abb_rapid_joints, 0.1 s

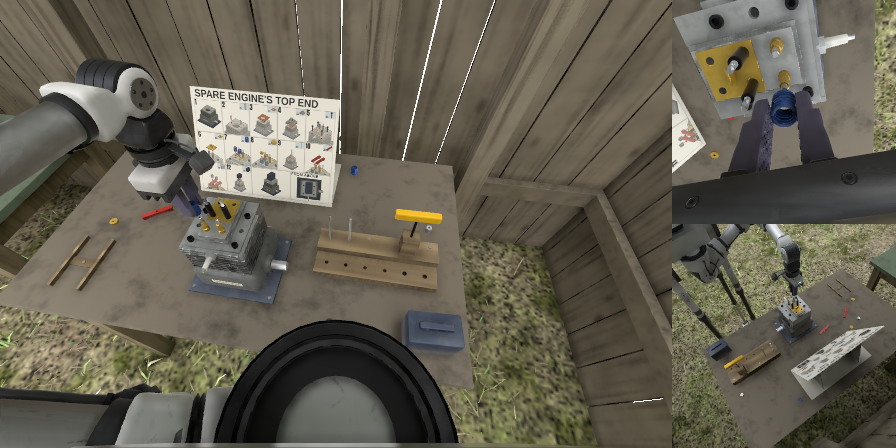R joints -96 110 87 113 70 85 -97, 592 269 274, 0 0 -100, -99 16 0, 20. Torso joints 664. Base. Head 0 54. Camera 243 0 696, 59 0 -81, 0 -100 0
MoveAbsJ [-96.2,109.7,87.1,113.0,70.4,85.0,-97.3], vmax, fine, tool0;
g_MoveTo 19.8;
Set_torso [664.1];
Set_base [0.0,0.0,0.0];
Set_head [0.0,54.1];

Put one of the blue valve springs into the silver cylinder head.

MoveAbsJ [-96.0,109.8,87.9,113.6,71.7,84.4,-97.9], vmax, fine, tool0;
g_MoveTo 16.5;
Set_base [-0.1,0.2,0.0];
